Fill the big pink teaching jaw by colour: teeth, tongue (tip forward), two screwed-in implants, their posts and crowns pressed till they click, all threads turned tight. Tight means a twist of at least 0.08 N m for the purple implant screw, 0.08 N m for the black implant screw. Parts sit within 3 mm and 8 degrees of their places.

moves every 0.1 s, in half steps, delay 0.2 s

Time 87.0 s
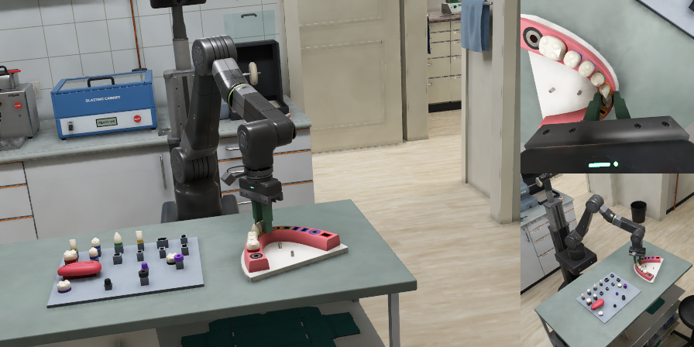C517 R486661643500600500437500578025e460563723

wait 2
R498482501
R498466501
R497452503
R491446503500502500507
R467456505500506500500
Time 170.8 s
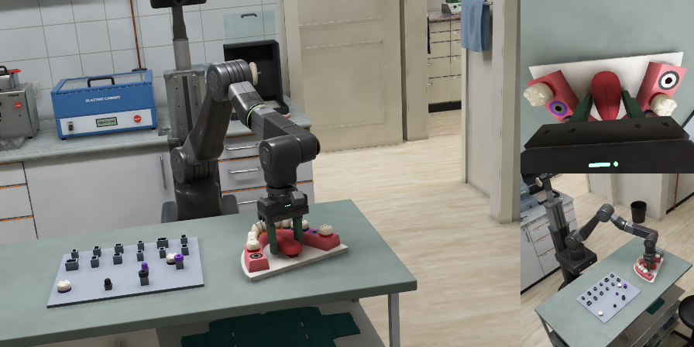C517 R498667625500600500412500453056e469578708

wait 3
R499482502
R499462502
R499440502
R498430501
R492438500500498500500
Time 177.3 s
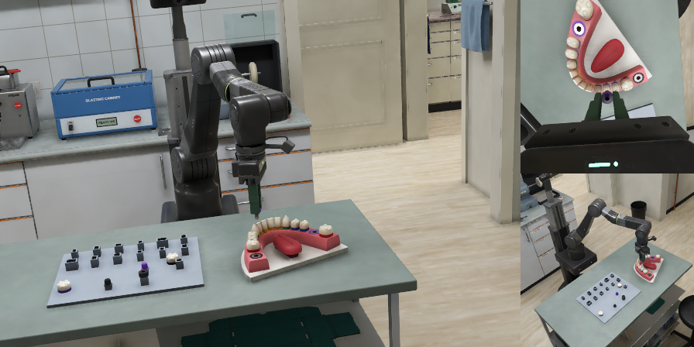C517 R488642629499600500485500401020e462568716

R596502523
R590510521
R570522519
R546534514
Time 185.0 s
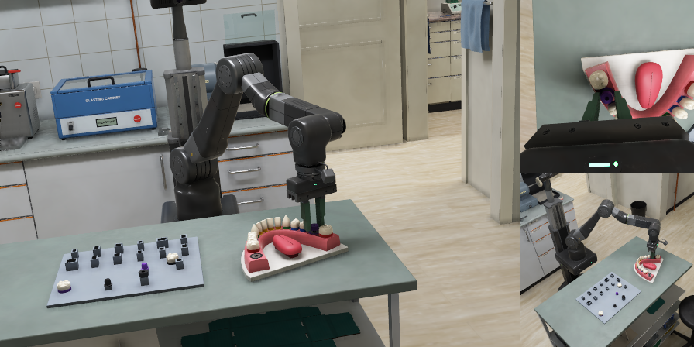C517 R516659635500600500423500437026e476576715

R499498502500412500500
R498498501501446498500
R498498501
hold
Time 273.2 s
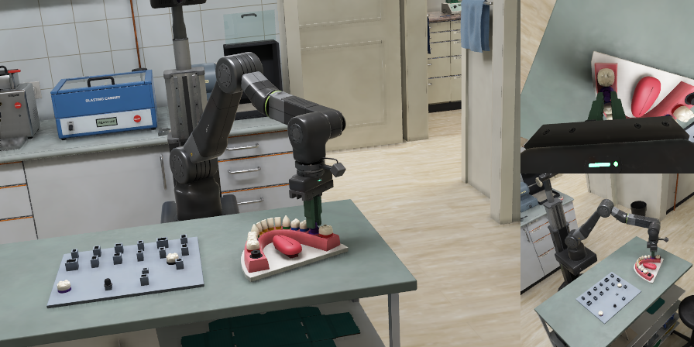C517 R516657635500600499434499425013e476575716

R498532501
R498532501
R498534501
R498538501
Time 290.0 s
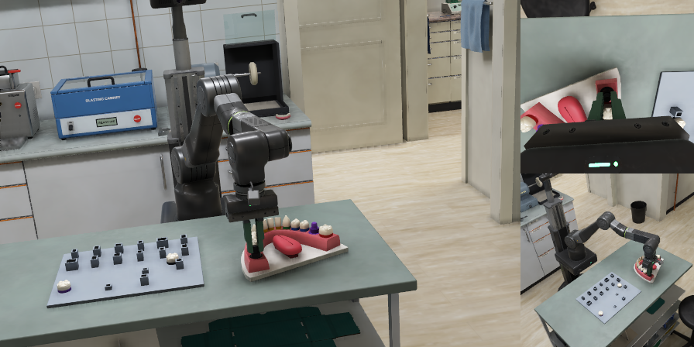C517 R481658607500600499402500479022e462585697

R498494501
R497478503
R495462503
R489460501
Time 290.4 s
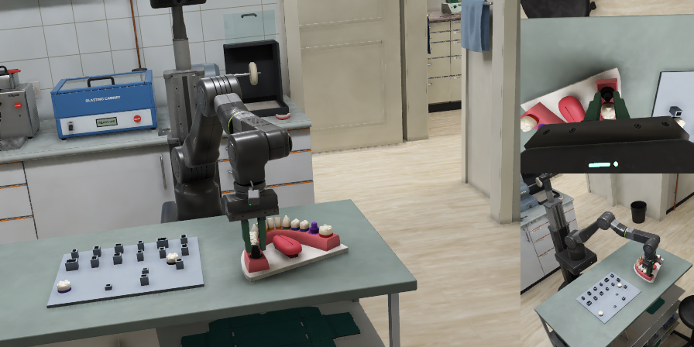C517 R481656607500600500402500479022e462585698

R477468499500496500523
R448482499500494500500
R421494497500492500500
R401500495500490500500
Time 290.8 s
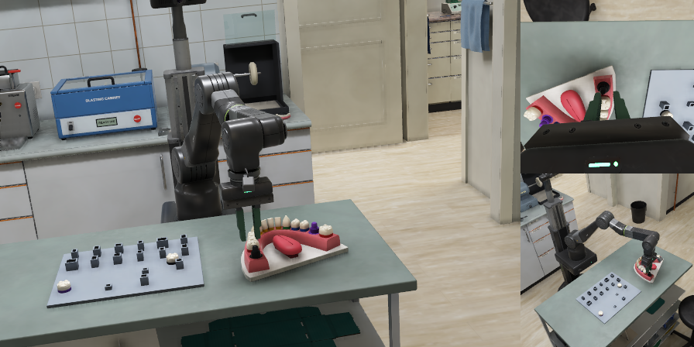C517 R475650607500600500403500477023e459583698

R393502495500490500500
R389500496500490500500
R389500494500490500500
R389500494500490500500
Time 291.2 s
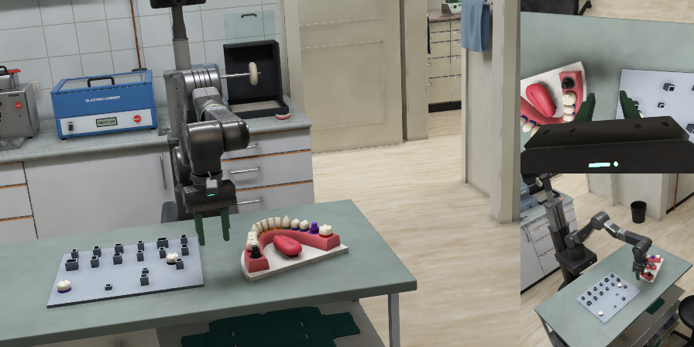C517 R453650605500600500405500470045e448580698

R389502494500490500500
R391502494500490500500
R391500494499490502500
R390500496499490502500
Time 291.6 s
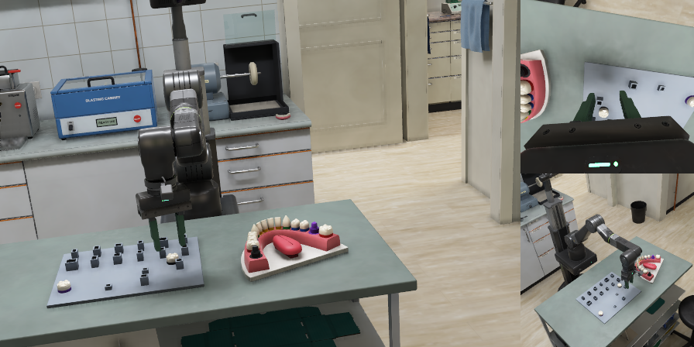C517 R428651603501600500407501462045e437581695

R390500496500490500500
R391500494500490500500
R391502494499490502500
R391502494499490502500
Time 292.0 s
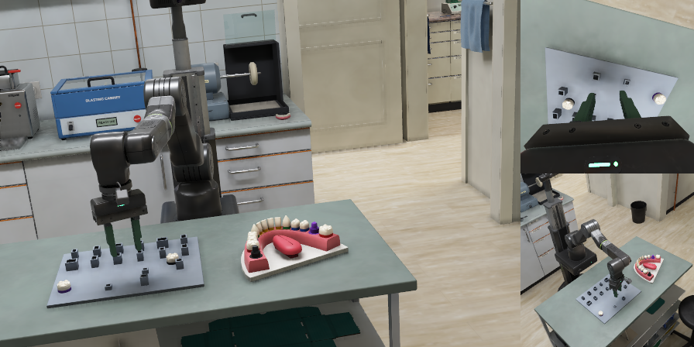C517 R404651602501600500411501455045e425585692

R393506495500490500500
R405518496500490500500
R424528496500490500500
R451534498499492502500
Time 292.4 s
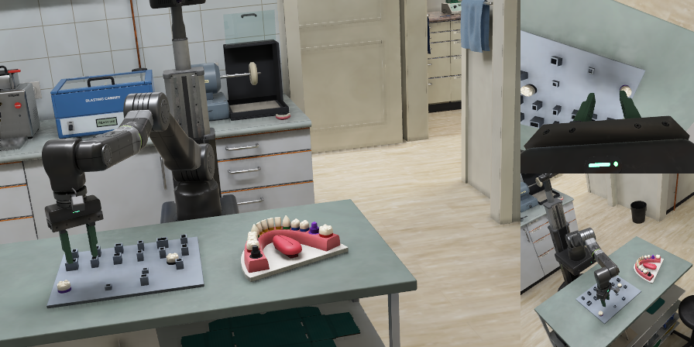C517 R380654600501600500414501448045e413593687

R471536500499496502500
R489528503
R497518503
R501506502
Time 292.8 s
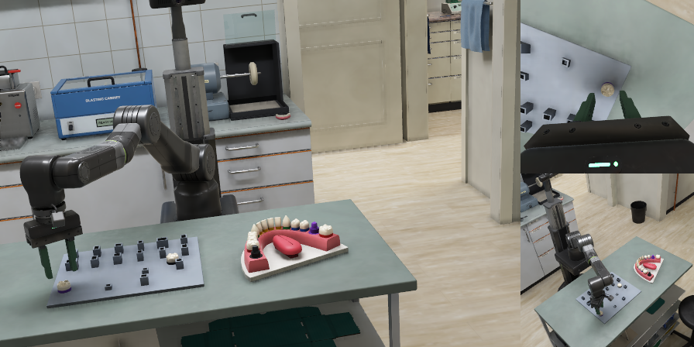C517 R373661600500600500417500445045e409598685

hold
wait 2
R501498502500498500500
R504498501
hold
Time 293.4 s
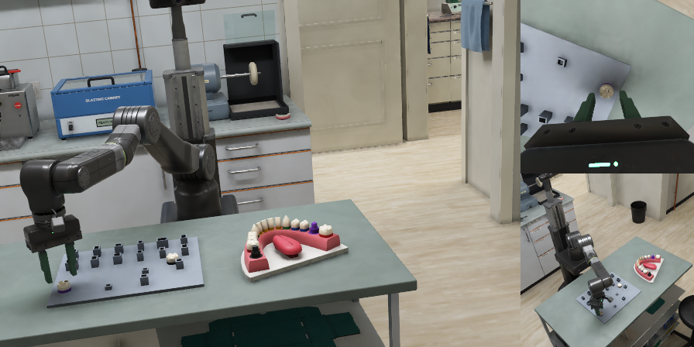C517 R372662600500600500417500445045e409598685

hold
R503498503
hold
hold
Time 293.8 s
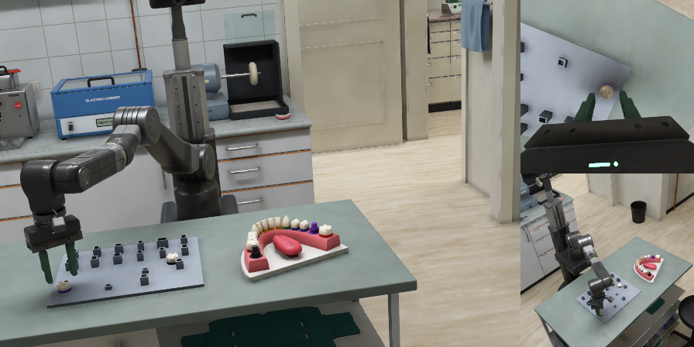C517 R373662600500600500417500444045e409598685

R501502502
R501512502
R501520502
R501526502
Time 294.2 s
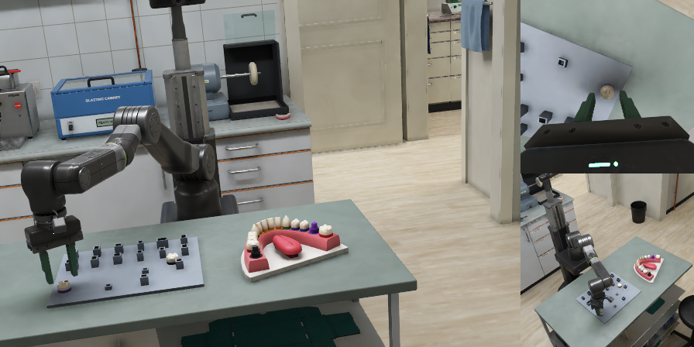C517 R373664600500600500417500444045e409598685

R501524502
R501516502
R501506502
hold
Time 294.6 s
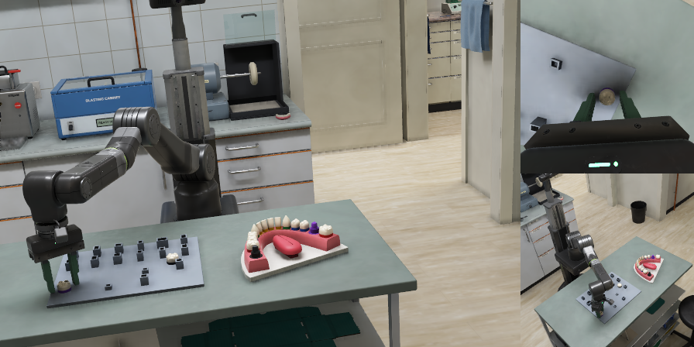C517 R373669600500600500417500444045e409599684

R501498502500500500460
R501498502500500500460
R501498502500500500460
hold
R501498502500502500471
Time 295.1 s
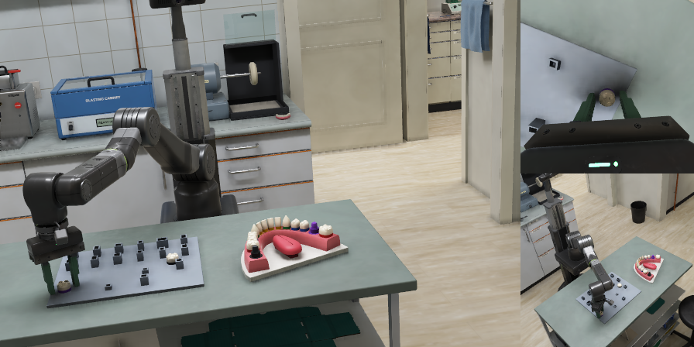C517 R373669600500600500417501444029e409599684

hold
hold
R504488501
R504472501
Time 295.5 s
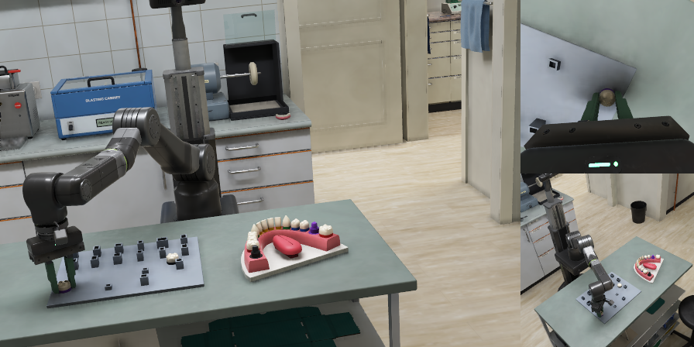C517 R373669600500600500417501445028e409599684

R511448505498498501500
R520426508498496501500
R544422513500496500500
R570434517500494500500
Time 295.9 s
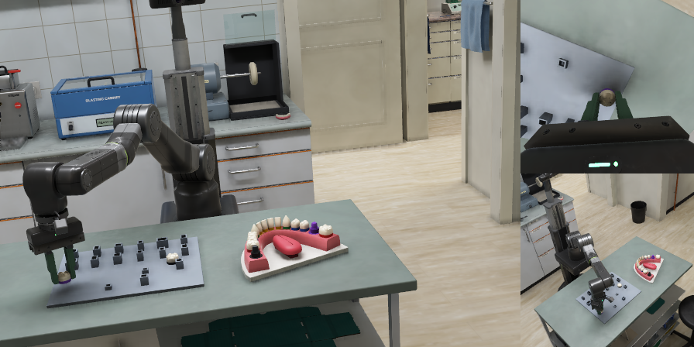C517 R375659600500600499417500444028e411595686

R591454523500494500500
R601474526500496500500
R605492527502496501500
R606498528500494500500
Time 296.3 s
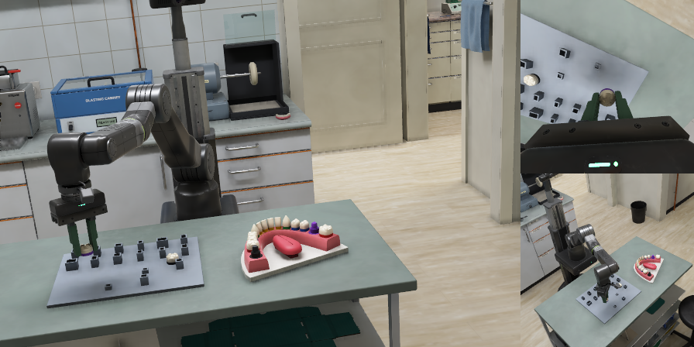C517 R393649605500600499420500441028e420583694

R606498528501494498500
R606496530501496498500
R605498527500496500500
R605498527500494500500
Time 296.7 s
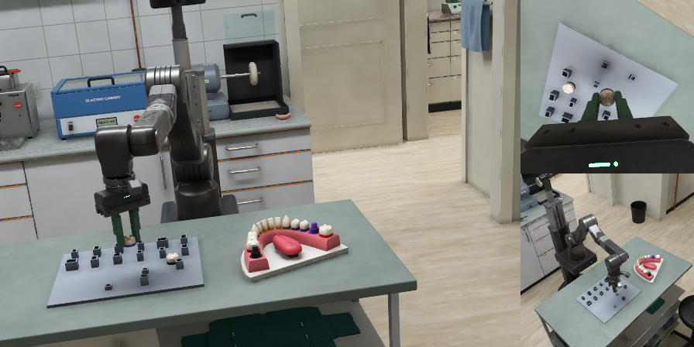C517 R416649611500600500422500438028e431575701

R605498527
R605498527501496498500
R605498527500494500500
R605498527500494500500
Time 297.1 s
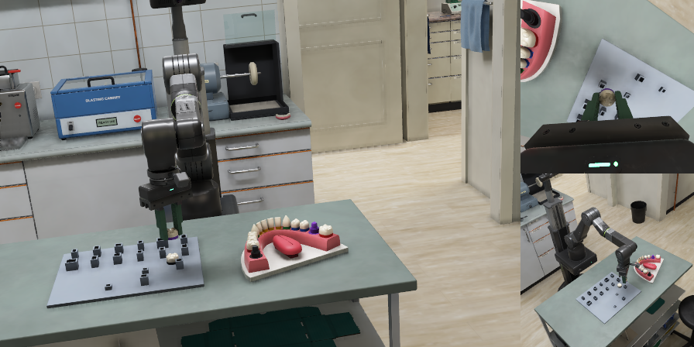C517 R440649616500600500424500435028e442570707

R605498527500494500500
R604500529501496498500
R605498527501496498500
R605498527500494500500
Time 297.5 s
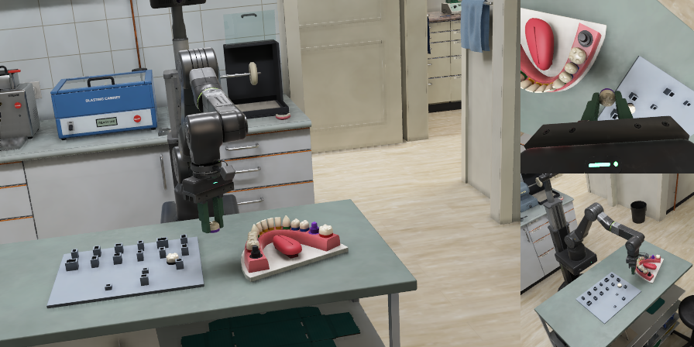C517 R463649622500600500427500432028e451568711

R605500527500494500500
R603498527501496498500
R603498527499496498500
R602500529498494499500
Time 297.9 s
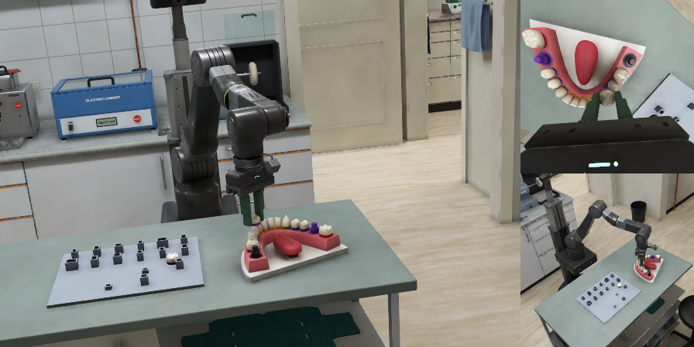C517 R486649628500600500430500429028e461569714

R596500527500494500500
R587504522501496498500
R570510519501496498500
R552514516
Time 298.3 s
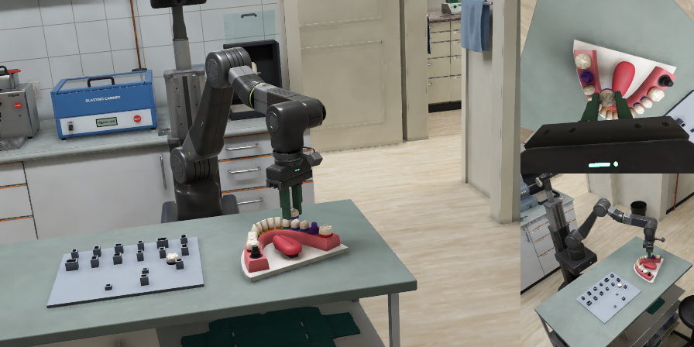C517 R508650633500600500432500426028e471572716

R533516510
R515516507
R503510503
hold
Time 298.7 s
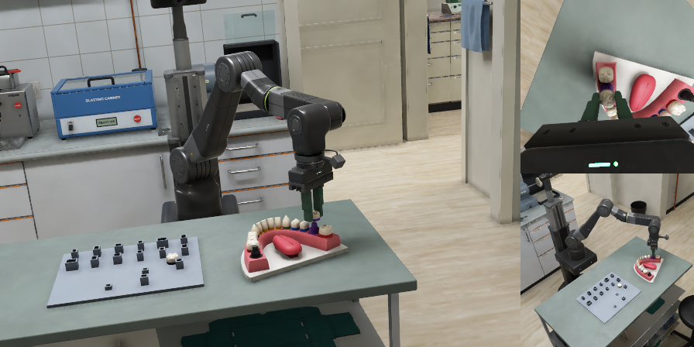C517 R517653635500600500433500426028e476575716

hold
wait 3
R494498500
hold
hold
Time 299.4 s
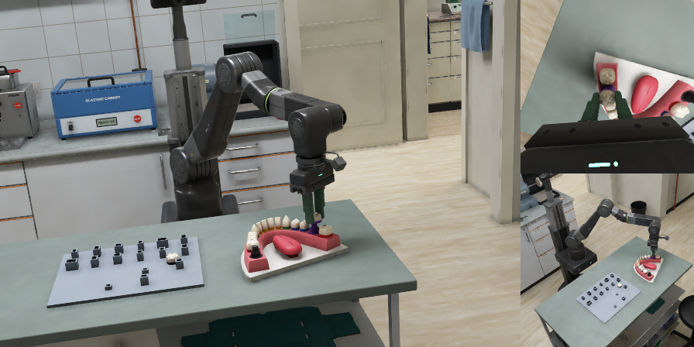C517 R517654635500600500433500426028e476575716

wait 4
R497498503
R497500503
R497502503
R497506503
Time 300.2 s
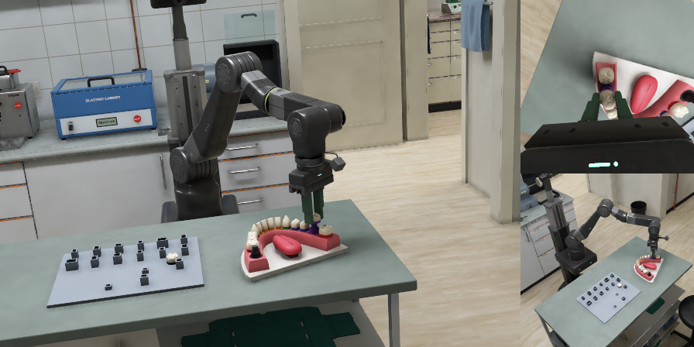C517 R516654635500600500433500426028e475575716

R498508501
R498508501
R498508501
R497508503
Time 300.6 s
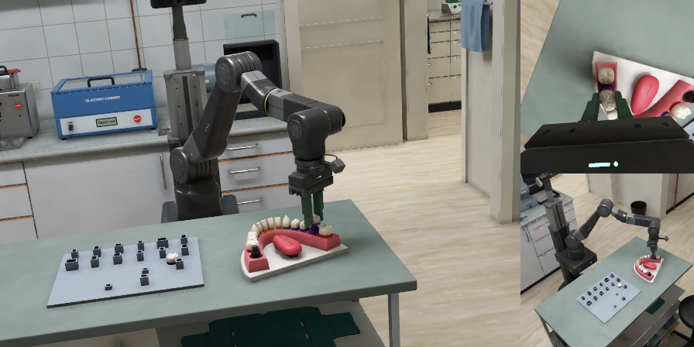C517 R516656635500600500433500426028e476575716

R498508501
R498506501
R498508501
R499512502
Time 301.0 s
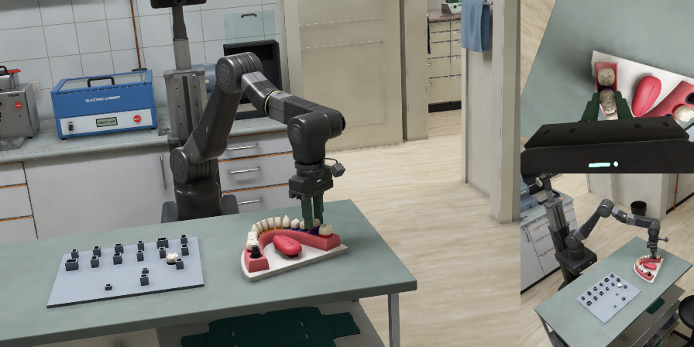C517 R516657635500600500433500426028e476575716

R498514501
R498518501
R498522501
R498526501
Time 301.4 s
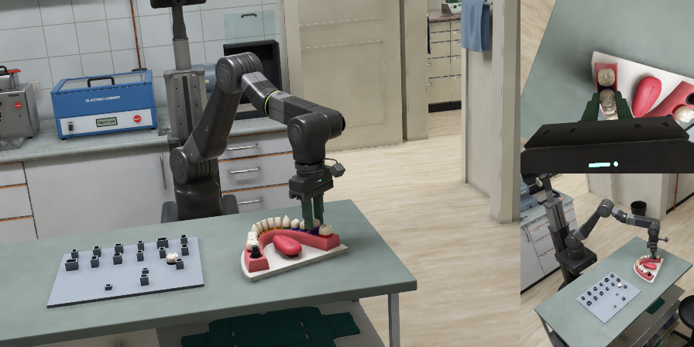C517 R516658635501600500433500426028e476575715

R498500499500500500500
hold
R498500501
R498500501500500500500
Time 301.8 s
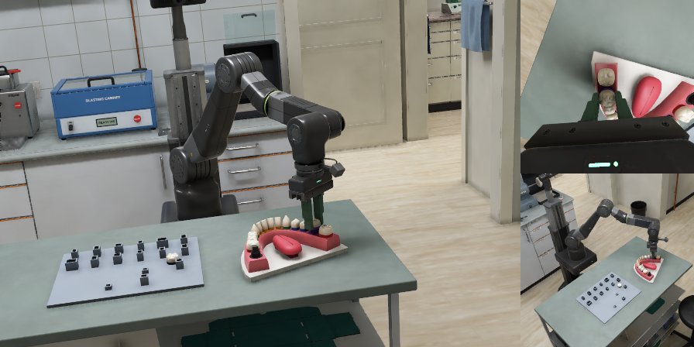C517 R516658635501600500433500426028e476575716

hold
hold
R498496501
R498494501
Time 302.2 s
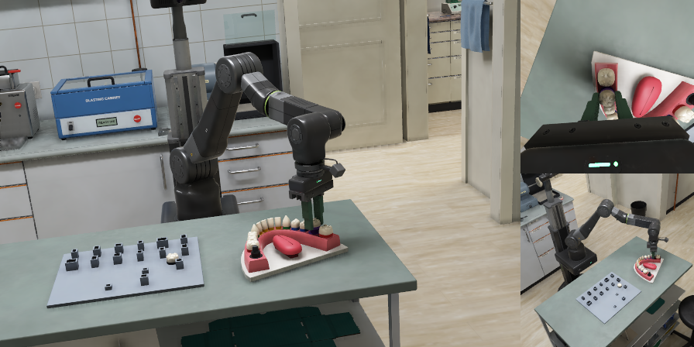C517 R516658635500600500433500426028e476575716

hold
R498492501
hold
hold
R498498501
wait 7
R498498501500500500510
hold
hold
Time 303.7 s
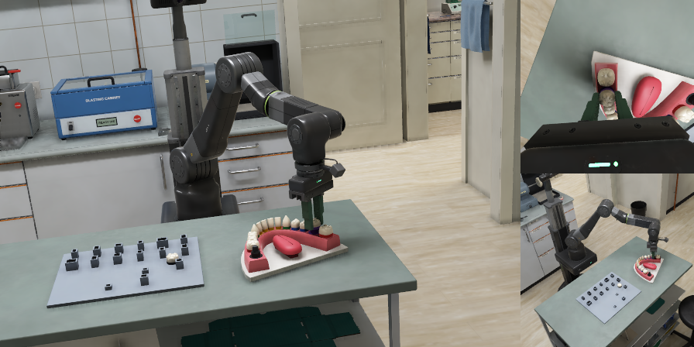C517 R516658635500600500433500426028e476575716

hold
R499494502
R499476504
R495460503
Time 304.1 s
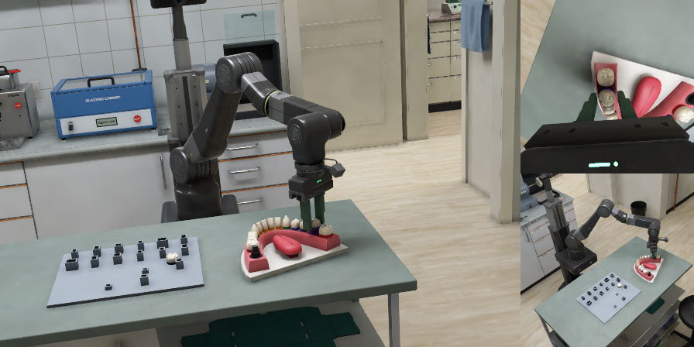C517 R516658635500600500433500426038e476575716

R485460500500506500500
R471472498500512500507
R445486496500520500500
R418496494500526500500
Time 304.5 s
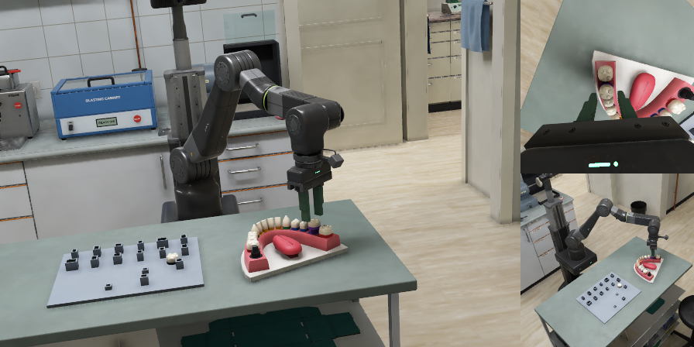C517 R514651635500600500431500428038e473573717

R398500492500530500500
R390500490500532500500
R388500489500532500500
R388500489500532500500
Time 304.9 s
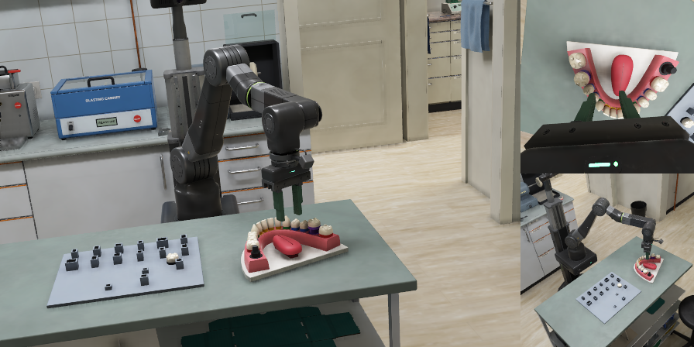C517 R496650633500600500418500443045e463568718

R388500491499534502500
R388500491499534502500
R388502491500532500500
R388502489500532500500
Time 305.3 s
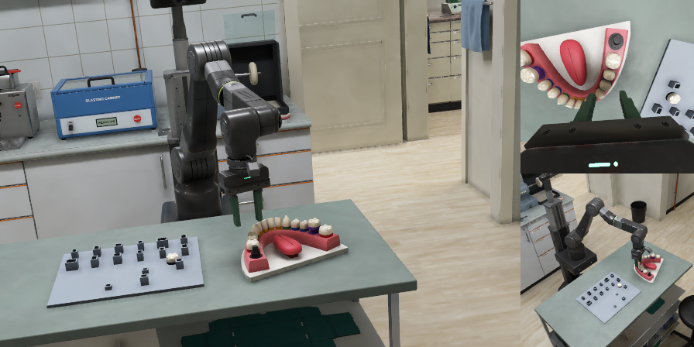C517 R471650631500600500406500466045e452564718

R388502489500532500500
R392506490499532502500
R404518492499532502500
R421528493500530500500
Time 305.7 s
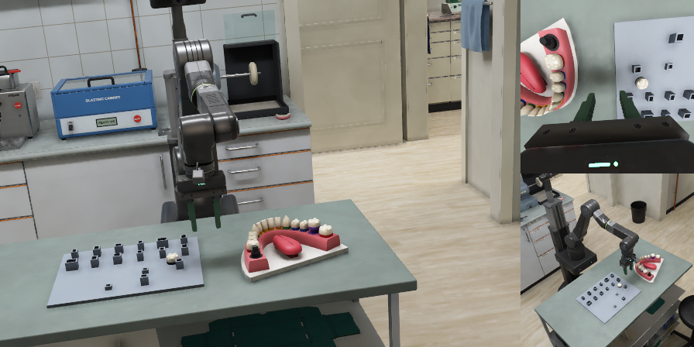C517 R446651628501600500401501490045e442564716

R445536496500524500500
R469538499499518502500
R487530500
R496518501500502500500
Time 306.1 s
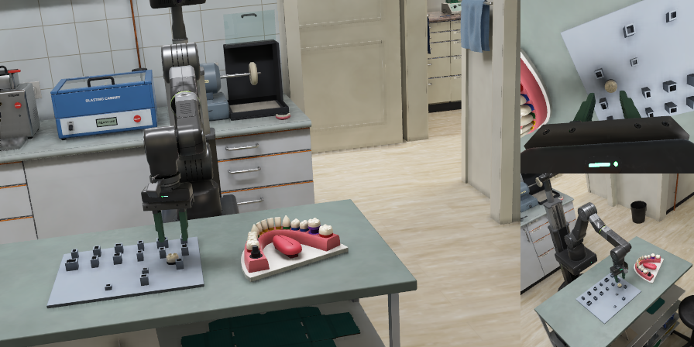C517 R431658626500600500401500511045e437566712

R499508502
hold
hold
hold
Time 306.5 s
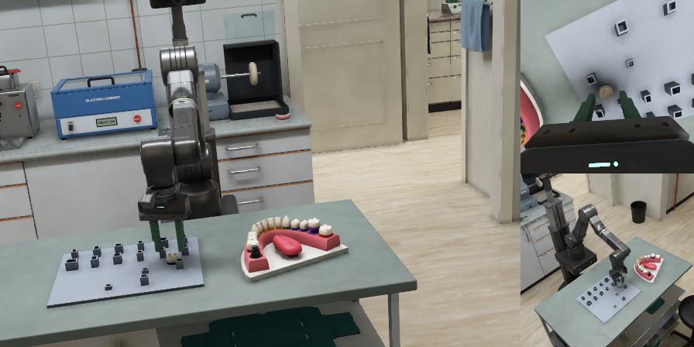C517 R430662626500600500401500513045e437566711

hold
hold
R503500503
hold
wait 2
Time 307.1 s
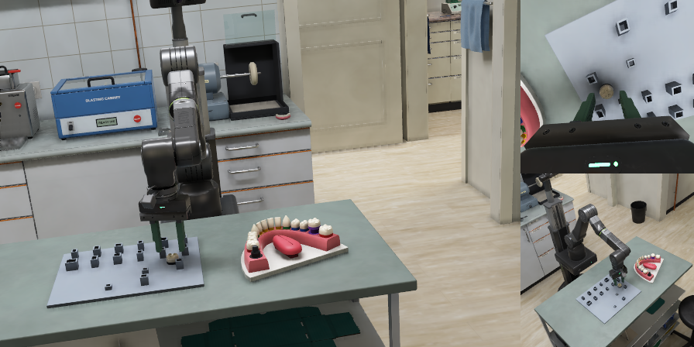C517 R431662626500600500401500513045e438566711

R499506502
R502516501
R502526501
R499528502
R499520502
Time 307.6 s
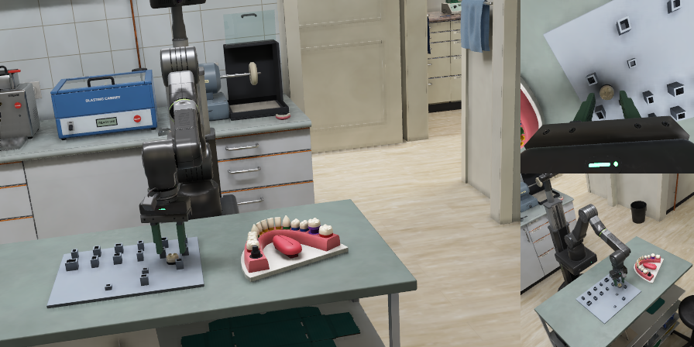C517 R431665626500600500401500513045e438567710

R499512502
hold
hold
R499498502500500500460
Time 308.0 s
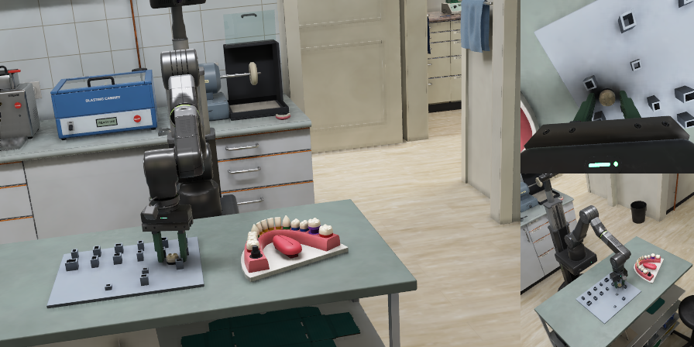C517 R431669626500600500401500513045e438568708

R499498502500500500460
R499498502500500500460
hold
R501498502500500500463
hold
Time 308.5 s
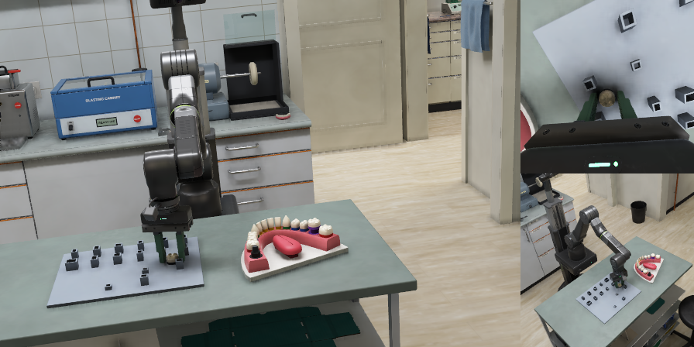C517 R431669626500600500401500513029e438568708

R499496502
R499482502
R504462501498496499500
R514438496500490500500
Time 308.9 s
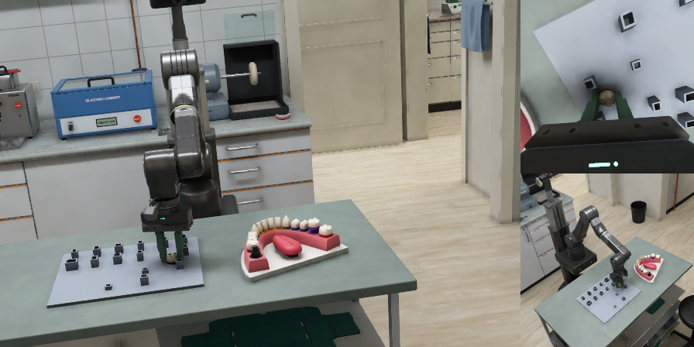C517 R431668626500600500401500513029e438568709

R528422492500484500500
R553428483500478500500
R577442473500474500500
R594466466500474500500
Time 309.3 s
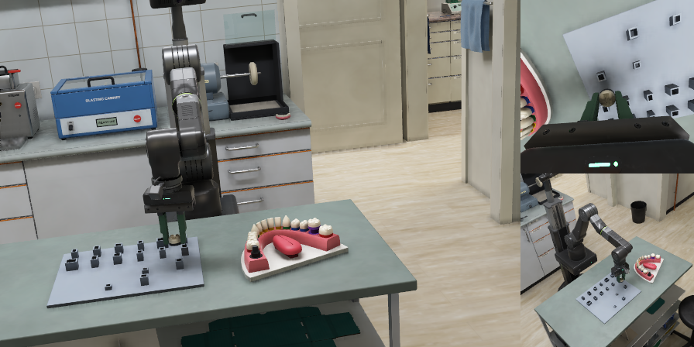C517 R437653624500600500400500501029e440566712

R601486464500474500500
R603498462500474500500
R601500464498474499500
R593504468498474499500
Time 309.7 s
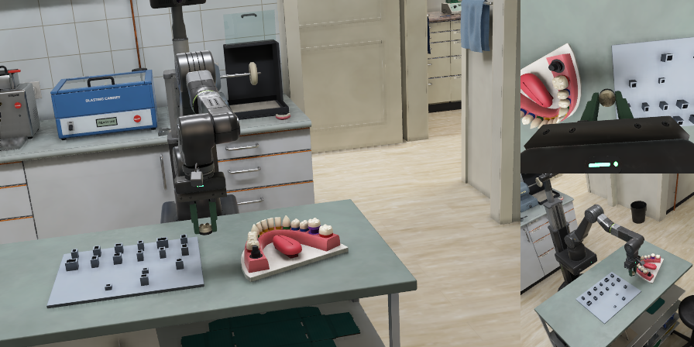C517 R459649616500600500402500481029e450573706

R582506470501478498500
R563512477501484498500
R544516484498488499500
R526516491498494499500
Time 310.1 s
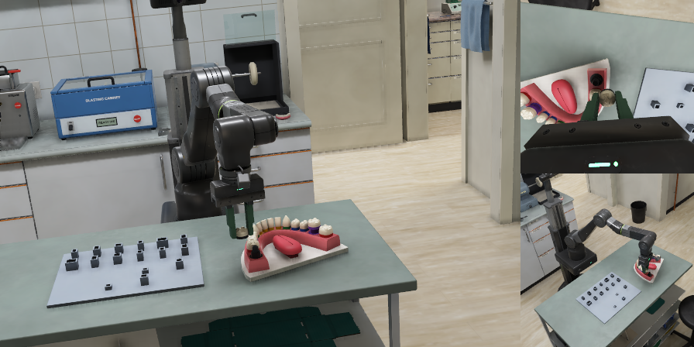C517 R477651609500600501406500465029e460582699

R511514497
R502508501
hold
R498498501
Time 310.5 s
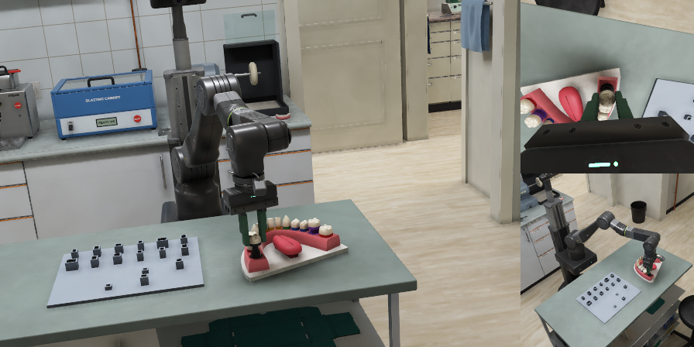C517 R481654607500600500407500463029e462585698

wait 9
R497498503
hold
hold
hold
